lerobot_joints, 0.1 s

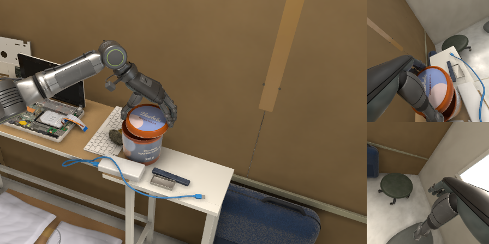R joints 28 47 96 43 -84 12, 687 -495 233, 0 0 -100, 100 0 0, 114, tips 18 -13 147, 25 124 148, 5 125 149, -15 125 145, -33 123 122. L joints 26 49 79 65 -74 -30, 679 529 164, 1 0 -100, -87 50 0, 114, tips 18 23 141, 25 -128 146, 5 -129 148, -14 -125 145, -33 -121 124. Torso joints 762. Camera 262 -433 1067, 37 66 -65, 90 -42 9
{"right_j1.pos": 27.6, "right_j2.pos": 46.8, "right_j3.pos": 96.3, "right_j4.pos": 42.9, "right_j5.pos": -84.2, "right_j6.pos": 12.4, "right_grip.pos": 100, "right_thumb_x.pos": 17.7, "right_thumb_y.pos": -12.6, "right_thumb_z.pos": 147.0, "right_index_x.pos": 25.1, "right_index_y.pos": 124.1, "right_index_z.pos": 148.4, "right_middle_x.pos": 4.7, "right_middle_y.pos": 124.6, "right_middle_z.pos": 149.1, "right_ring_x.pos": -14.9, "right_ring_y.pos": 125.1, "right_ring_z.pos": 144.7, "right_little_x.pos": -33.4, "right_little_y.pos": 122.9, "right_little_z.pos": 122.4, "left_j1.pos": 25.6, "left_j2.pos": 48.6, "left_j3.pos": 79.1, "left_j4.pos": 65.5, "left_j5.pos": -74.4, "left_j6.pos": -30.4, "left_grip.pos": 100, "left_thumb_x.pos": 18.1, "left_thumb_y.pos": 22.5, "left_thumb_z.pos": 141.3, "left_index_x.pos": 25.4, "left_index_y.pos": -127.9, "left_index_z.pos": 146.5, "left_middle_x.pos": 5.2, "left_middle_y.pos": -129.0, "left_middle_z.pos": 147.6, "left_ring_x.pos": -14.3, "left_ring_y.pos": -125.0, "left_ring_z.pos": 145.0, "left_little_x.pos": -32.6, "left_little_y.pos": -120.6, "left_little_z.pos": 123.7, "t1.pos": 762.0}

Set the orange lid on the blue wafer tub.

{"right_j1.pos": 27.7, "right_j2.pos": 46.7, "right_j3.pos": 96.3, "right_j4.pos": 42.8, "right_j5.pos": -84.2, "right_j6.pos": 12.3, "right_grip.pos": 100, "right_thumb_x.pos": 17.7, "right_thumb_y.pos": -12.6, "right_thumb_z.pos": 147.0, "right_index_x.pos": 25.1, "right_index_y.pos": 124.1, "right_index_z.pos": 148.4, "right_middle_x.pos": 4.7, "right_middle_y.pos": 124.6, "right_middle_z.pos": 149.1, "right_ring_x.pos": -14.9, "right_ring_y.pos": 125.1, "right_ring_z.pos": 144.7, "right_little_x.pos": -33.4, "right_little_y.pos": 122.9, "right_little_z.pos": 122.4, "left_j1.pos": 23.9, "left_j2.pos": 50.2, "left_j3.pos": 79.7, "left_j4.pos": 67.7, "left_j5.pos": -73.8, "left_j6.pos": -31.0, "left_grip.pos": 100, "left_thumb_x.pos": 18.1, "left_thumb_y.pos": 17.6, "left_thumb_z.pos": 143.3, "left_index_x.pos": 25.4, "left_index_y.pos": -123.9, "left_index_z.pos": 148.5, "left_middle_x.pos": 4.2, "left_middle_y.pos": -125.0, "left_middle_z.pos": 148.6, "left_ring_x.pos": -14.4, "left_ring_y.pos": -124.8, "left_ring_z.pos": 145.1, "left_little_x.pos": -33.3, "left_little_y.pos": -121.3, "left_little_z.pos": 123.4, "t1.pos": 762.0}
